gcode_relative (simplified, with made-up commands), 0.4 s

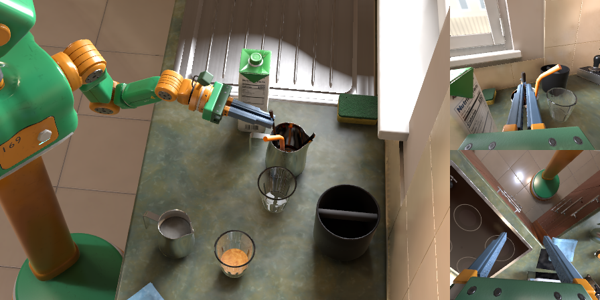R 346 -252 257, 0 0 -100, 0 100 0, 80. L 358 446 157, 83 54 -14, 55 -84 -1, 5. Camera 1039 -220 1472, -43 35 -83, 63 78 0

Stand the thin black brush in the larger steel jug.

T2 G91 G1 X0.1 Y-0.1 Z0.0 A0.0 B0.1 C0.5 S24.2
